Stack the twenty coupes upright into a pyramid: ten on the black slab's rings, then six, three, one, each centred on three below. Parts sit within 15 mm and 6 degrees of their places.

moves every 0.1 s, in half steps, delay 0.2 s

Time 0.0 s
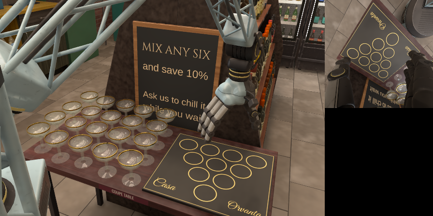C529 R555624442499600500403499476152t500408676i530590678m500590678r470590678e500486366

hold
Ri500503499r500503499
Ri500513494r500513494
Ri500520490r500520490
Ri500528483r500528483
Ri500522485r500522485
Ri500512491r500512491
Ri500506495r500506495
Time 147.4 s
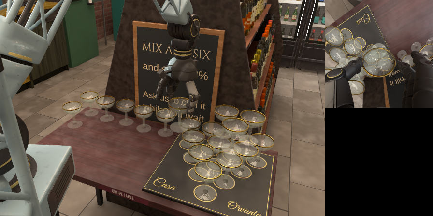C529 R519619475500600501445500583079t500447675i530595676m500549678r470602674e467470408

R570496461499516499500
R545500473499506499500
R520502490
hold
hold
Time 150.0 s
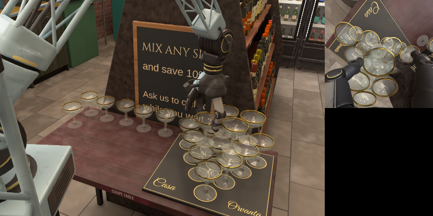C529 R540627463500600501463499593083t500446676i530595676m500552678r470602674e479476407

Rt500491500i500519489m500509500r500516489
Rt500494500i500520488m500506500r500511492
R499498501t500497500i500516489
R499484501t500499500i500510492m500501500r500510492
R499464501i500505495m500501500
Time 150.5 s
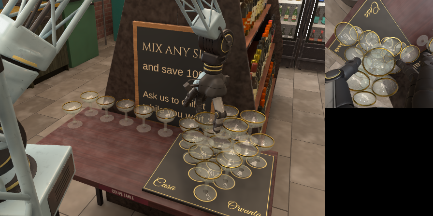C529 R540627463500600501463499593099t500438676i530613666m500560678r470614666e479476407

R496438501i500503497r500507494
R484422506i500503497
R456436523500496500500i500503497
R427466539499492501500i500503497
R410492549499490501500i500503497
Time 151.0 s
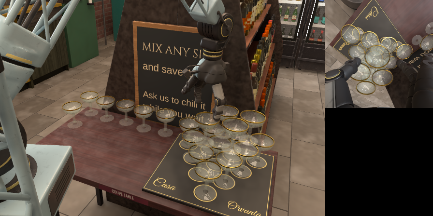C529 R537613464500600501463499593100t500437676i530620661m500561678r470624658e473471403

R402504553499488501500i500503497
R400512553500486500500i500503497
R402520553500484500500i500503497
R404524552500484500500
R404526552500486500500
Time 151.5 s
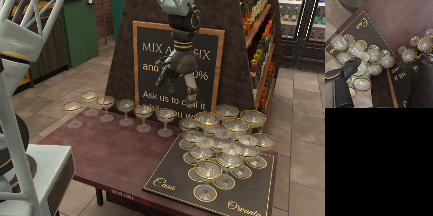C529 R513613477500600500453500588100t500437676i530617664m500561678r470624657e463467406

R402524553501486501500
R404524552501486501500i500506495
R405526550500486500500
R404528552500486500500
R402526553500484500500i500505496
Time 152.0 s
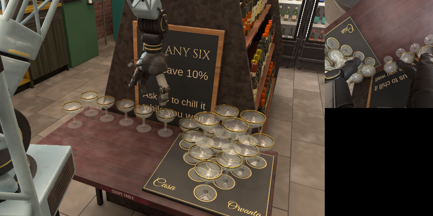C529 R489619490500600500442500582100t500437676i530616664m500561678r470624657e455468414

R404524552501484501500i500505496e465514542
R404526552501486501500i500505496
R404526552500486500500i500504496
R404524552500486500500
R403524550500486500500
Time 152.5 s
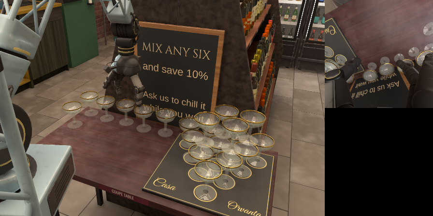C529 R464626504500600500432500573100t500437676i530622659m500561678r470624657e446472425

R404526552501486501500
R404526552501486501500
R405526550501486501500
R403524550500484500500
R404526552501484499500
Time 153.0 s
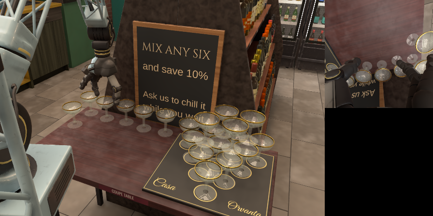C529 R439633517500600500423500564100t500437676i530624657m500561678r470624657e437479437

R404526552501486499500
R404526549501486501500
R405524550501486501500
R408526550501488501500
R411526548500492500500
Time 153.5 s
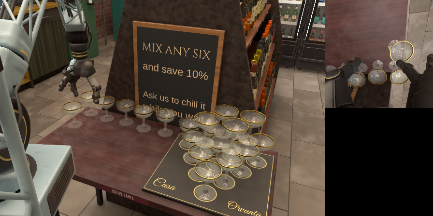C529 R413640531500600499415500553100t500437676i530624657m500561678r470624657e426488449

R433524533
R458520522503498500500
R483510508
R494502503
hold
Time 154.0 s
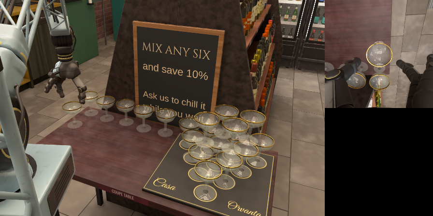C529 R397646540500600499413501548100t500437676i530624657m500561678r470624657e416498457

hold
R502528496t500501500m500498500
R500554494t500503500i500499501m500496500
R500564494t500501500i500501500m500499500
R501548499t500503500i500499501m500496500
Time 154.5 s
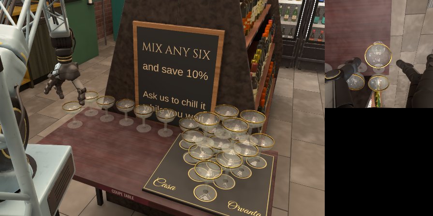C529 R396650539500600500412500548099t500438676i530624657m500560678r470624657e415499458

R501526499t500500501i500500499m500501500
Rt500500501m500501500
Rt500499500i500503497
Ri500503497
Rt500501500i500504496m500498500
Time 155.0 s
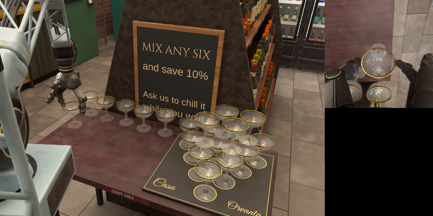C529 R396658539500600500412500548097t500439676i530620661m500559678r470624657e415505462

Rt500505500m500495500
Rt500508500m500491500
Rt500511500m500489500
Rm500495500
Rt500495500m500499500
Rt500498500i500504496m500492500r500499501
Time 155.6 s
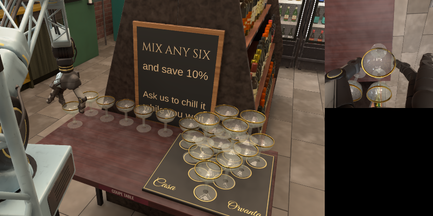C529 R396658539500600500412500548082t500446676i530619662m500551678r470624657e415504462

Rt500504499i500501499m500485498r500495504
Rt500510499i500497503m500481497r500491507
R500496500i500494504m500485498r500492506
R501482499t500513499i500494504m500482497r500492506
R506464497i500493504r500492505
R523446484i500492505m500483498r500492505
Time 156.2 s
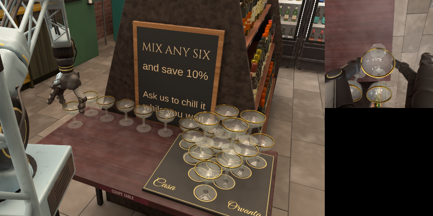C529 R396658539500600500412500548079t500445676i530615665m500547678r470617663e415504462

R545436470t500511500i500492505r500492505
R568440453i500492505r500492505
R582450445i500493504r500492505
R587458441497498500500r500491504
R587460441
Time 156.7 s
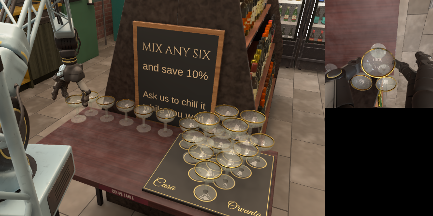C529 R404646534500600501412500548079t500446676i530603672m500548678r470605671e420493454

R587460441t500510499i500498501r500495502
R588460439500498500500
R588458439
R588458439
R587458441497498500500
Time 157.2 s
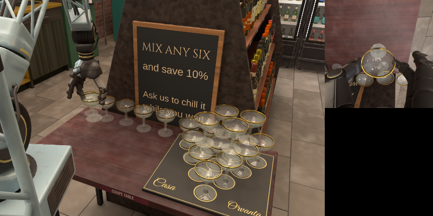C529 R427636518500600501412500547079t500446676i530598675m500548678r470595676e433480440

R587460441
R588460442
R589460441499498499500
R588460439
R587460441
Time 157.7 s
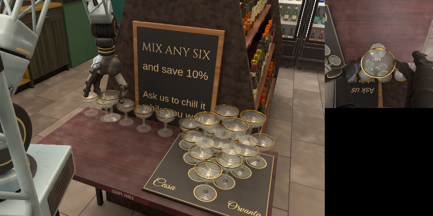C529 R450625502499600500411499545078t500446676i530598675m500547678r470595676e444470424

R587460441
R588458442500498500500
R587458441
R587458438499498499500
R587460441
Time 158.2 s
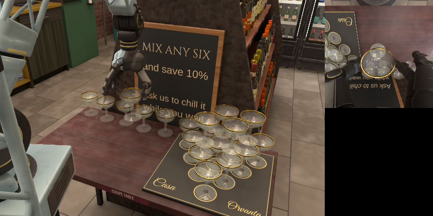C529 R472615487500600501410499544078t500446676i530598675m500547678r470595676e450463409

R587460441
R587460441499498501500
R588458439
R588458442499498499500
R587460441
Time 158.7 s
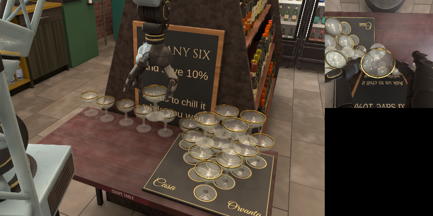C529 R495605471499600500410499543078t500446676i530598675m500547678r470595676e454459395

R585462439499498499500
R590466438
R591476437
R592488438
R592498438499498499500
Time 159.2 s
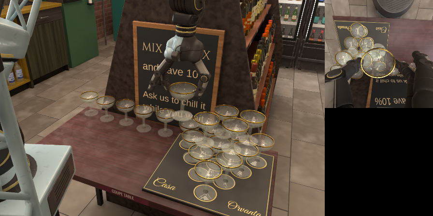C529 R518595456500600500409500541078t500446676i530598675m500547678r470595676e457457385

R588508439
R568534453
R545562470
R521588487
R506596495
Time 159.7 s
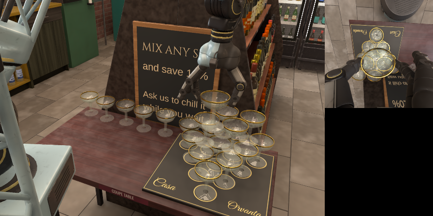C529 R540597440500600500408500540078t500446676i530598675m500547678r470595676e467460382

R499578499
R499550501
R497522500
hold
R499498501
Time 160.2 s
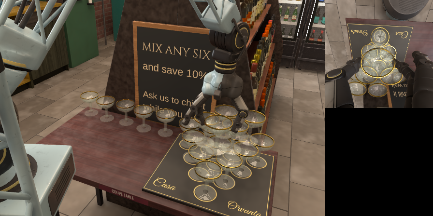C529 R543618439500600500408500540078t500446676i530598675m500547678r470595676e478467387

hold
hold
hold
R497512500503500503500
R496530501505500506500
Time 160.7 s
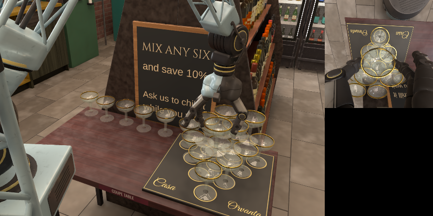C529 R543619439500600500408500540078t500446676i530598675m500547678r470595676e478468387

R497538500
R500534500
R499524501
R499514501
hold
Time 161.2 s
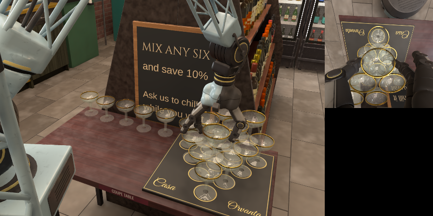C529 R542626439497600502408497540078t500446676i530598675m500547678r470595676e483471388

R499498499
hold
hold
R500500500t500508500i500499500m500487498
Rt500502500m500496500
Rt500499500i500501500m500501500
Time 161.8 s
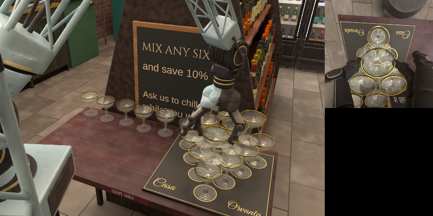C529 R542628439497600502408497540078t500446676i530598675m500547678r470595676e484472389

Ri500501500
Rm500501500
Rt500499500
Rt500497501m500503500
Rt500490501i500509495m500507500r500510495
Rt500486500i500515491m500510499r500517491
Rt500488500i500519487m500511500r500517490
